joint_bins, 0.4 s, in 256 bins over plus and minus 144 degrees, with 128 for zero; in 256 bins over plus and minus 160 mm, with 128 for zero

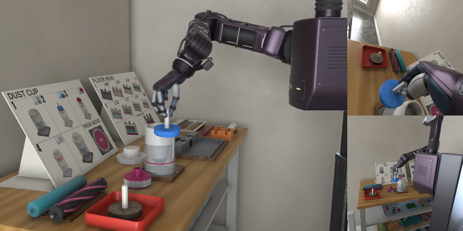R joints 108 38 -111 127 58 -62 79, 456 -35 209, 0 0 -100, 93 36 0, 5, tips 12 29 105, 21 46 106, 5 47 104, -8 34 49, -18 34 44. Torso joints 732. Base. Camera 451 968 381, -1 -98 -18, -100 1 0

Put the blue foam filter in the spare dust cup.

131 139 125 127 130 129 122 0 128 128 128 128 128 128 128 128 128 127 129 127 128 128 127 127 128 128 128
